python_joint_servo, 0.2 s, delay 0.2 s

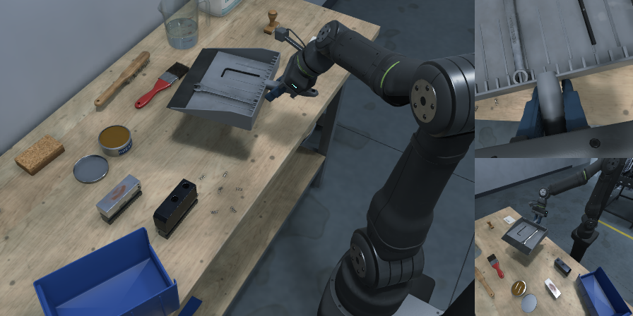R joints 44 6 106 37 53 -76, 416 -233 1081, 56 13 -82, 23 -97 0, 22. Camera 36 547 1883, 33 -54 -77, -85 -53 0
arm.servo_j([0.769, 0.110, 1.844, 0.650, 0.931, -1.327])
arm.gripper.move(0.022)

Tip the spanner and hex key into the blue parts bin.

arm.servo_j([0.633, 0.009, 1.949, 0.688, 1.028, -1.487])
arm.gripper.move(0.000)
